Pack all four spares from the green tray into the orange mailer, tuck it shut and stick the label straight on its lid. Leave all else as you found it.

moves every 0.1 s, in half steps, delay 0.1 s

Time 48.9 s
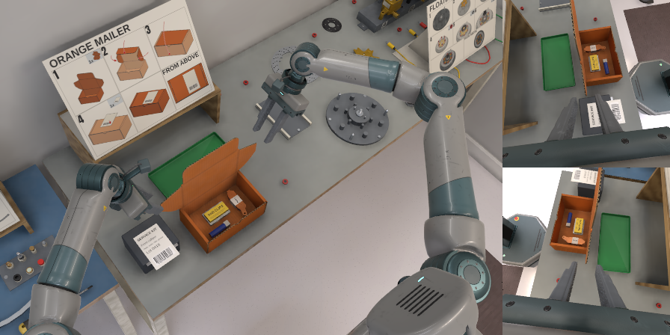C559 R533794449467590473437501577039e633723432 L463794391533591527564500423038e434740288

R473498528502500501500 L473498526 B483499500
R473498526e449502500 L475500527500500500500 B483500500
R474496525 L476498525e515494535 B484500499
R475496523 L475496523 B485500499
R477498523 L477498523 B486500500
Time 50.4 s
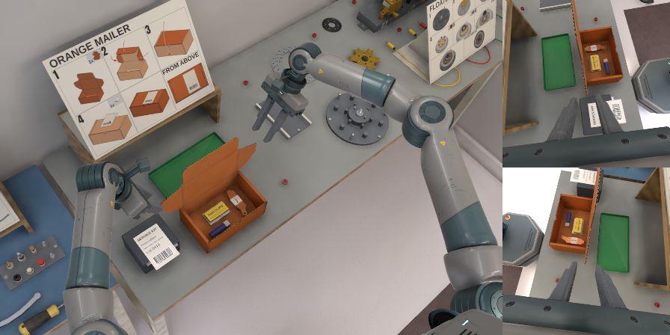C559 R533794450467591473437500577039e624726416 L462794392533591527563500423038e454739289

L496498501
R498496499
hold
hold
hold
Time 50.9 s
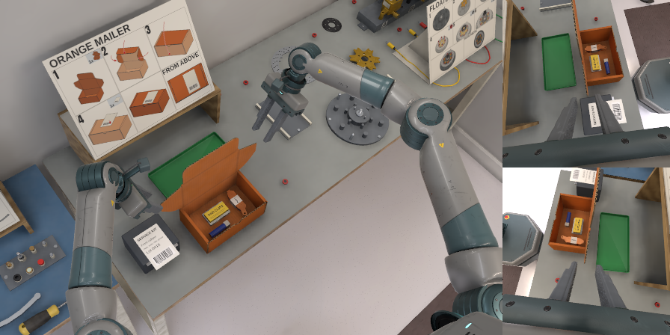C559 R533794450467591473437500577039e623727415 L462794392533591527563500423038e456738289

hold
hold
hold
Re486510497 Le507506511
hold
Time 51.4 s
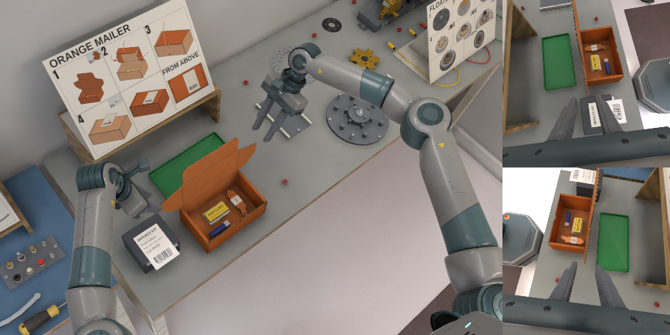C559 R532794450467591473437500577039e623726415 L462794392533591527563500423038e456738289

R501496496e486516497 L501496496e507512511
Re486518497 Le507514511
Re484524496 Le509520512
Re485526495 Le508522514
Re483528494 Le508522514
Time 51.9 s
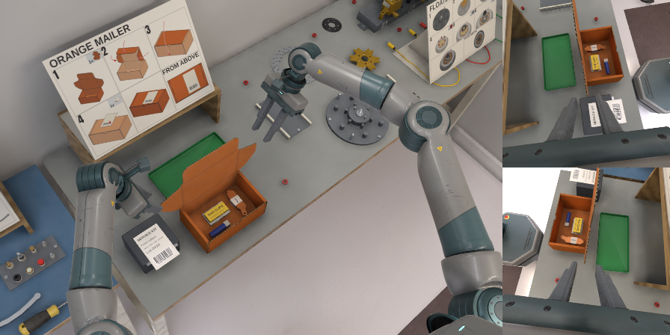C559 R532794450467591473437500577039e623729415 L462794392533591527563500423038e456740289

Re483530494 Le510524514
Re483532494 Le512526515
Re481532493 Le512526515
Re479534492 Le512526515
Re479534492 Le513526517
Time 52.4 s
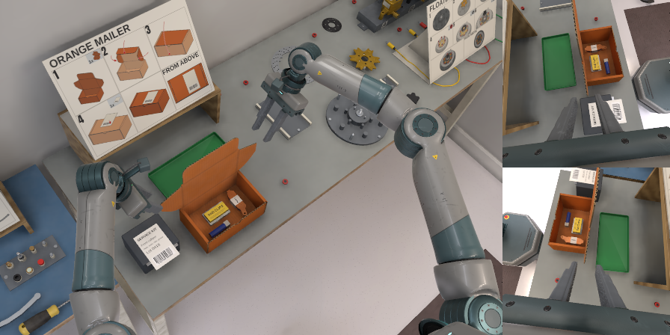C559 R533794450467591473437500578039e622734414 L462793392533591527563500423038e457745290

Re477534492 Le513526517
Re477532492 Le513526517
Re476530491 Le513524516
Re476528491 Le515522516
R501500496e476528491 Le515520516
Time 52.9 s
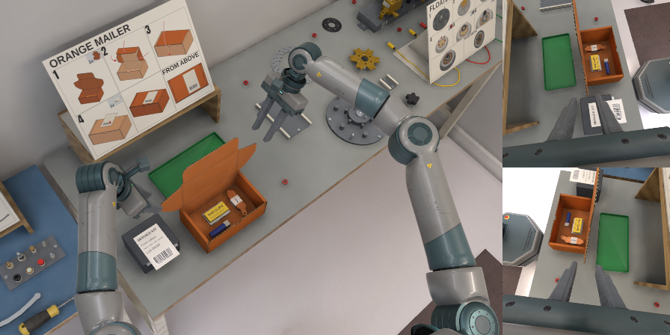C559 R532793450467591473437500577039e620740413 L462793392533591527563500423038e458750292

Re477524494 L503500499
Re479522494 Le512514515
hold
Re482516496 Le509512512
hold
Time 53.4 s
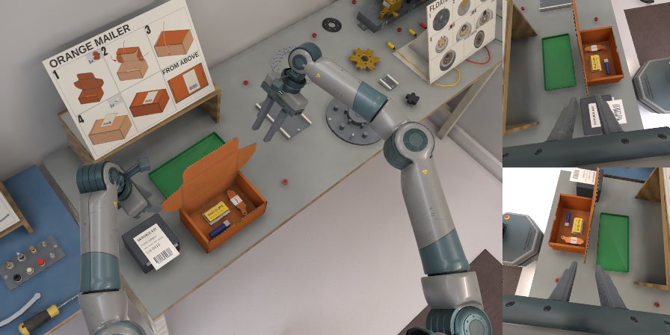C559 R532794450467591473437500577039e618744411 L462793392533591527563500423038e460753293

hold
hold
hold
R489536483500498500493 L514538503500500500494
R478572473500498500480 L526572510500500500482
R473588469 L532590516
